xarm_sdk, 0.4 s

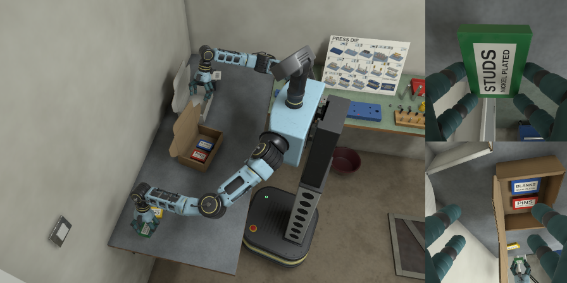R 558 -125 244, 4 42 -91, -99 12 2, 68, tips 19 -42 131, 19 43 131, -19 42 131, -19 -42 131. L 491 574 82, -5 31 -95, -99 -15 0, 51, tips 19 32 131, 19 -35 131, -19 -27 131, -19 27 130. Base. Camera -102 936 1462, 30 -53 -79, -90 -43 -6
right.set_servo_cartesian([557.8, -125.1, 243.6, 179.0, 24.9, -97.3])
right.set_gripper_position(519)
right.move_thumb(18.7, -41.9, 130.8)
right.move_index(18.6, 42.5, 131.4)
right.move_middle(-18.6, 42.0, 131.1)
right.move_ring(-18.6, -42.0, 131.0)
left.set_servo_cartesian([491.4, 574.2, 81.6, -179.9, 18.2, -81.1])
left.set_gripper_position(388)
left.move_thumb(18.7, 32.0, 131.1)
left.move_index(18.6, -35.2, 131.2)
left.move_middle(-18.6, -27.5, 130.7)
left.move_ring(-18.6, 26.9, 130.4)
base.move(0.0, 0.0, 0.0)

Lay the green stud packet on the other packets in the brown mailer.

right.set_servo_cartesian([561.2, -126.4, 244.3, 179.8, 24.9, -95.3])
right.move_thumb(18.7, -41.7, 130.8)
right.move_index(18.6, 42.6, 131.4)
right.move_middle(-18.6, 42.1, 131.1)
right.move_ring(-18.6, -42.5, 131.0)
left.set_servo_cartesian([491.1, 574.2, 81.9, -179.9, 18.2, -81.1])
left.set_gripper_position(270)
left.move_thumb(18.7, 24.5, 130.1)
left.move_index(18.6, -22.2, 129.2)
left.move_middle(-18.6, -21.7, 129.7)
left.move_ring(-18.6, 22.2, 129.4)
